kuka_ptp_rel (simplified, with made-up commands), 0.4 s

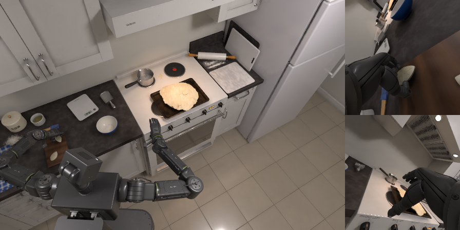R joints 18 67 -28 129 15 -37 62, 532 -228 192, 58 24 -78, 78 13 62, 81, tips 13 -11 103, 18 89 104, 3 89 105, -11 90 102, -23 87 86. L joints 71 76 -96 83 116 -33 -58, 513 444 21, 11 11 -99, -73 68 0, 22, tips 13 -15 90, 14 -63 91, 5 -37 56, -8 -34 51, -18 -33 46. Torso joints 811. Base. Camera -259 -395 1465, 57 2 -82, 5 -100 0

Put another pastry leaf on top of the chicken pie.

L: PTP_REL {A1 4.21, A2 9.29, A3 1.36, A4 15.46, A5 -19.13, A6 5.61, A7 14.13}
L: GRIP(6.4)
L: SET_thumb({thumb_x 0.3, thumb_y -1.0, thumb_z 0.4})
L: SET_index({index_x -0.6, index_y 0.9, index_z -0.1})
L: SET_middle({middle_x 0.0, middle_y 0.0, middle_z -1.1})
L: SET_ring({ring_x 0.2, ring_y -1.2, ring_z -2.1})
L: SET_little({little_x -0.8, little_y -1.5, little_z -2.3})
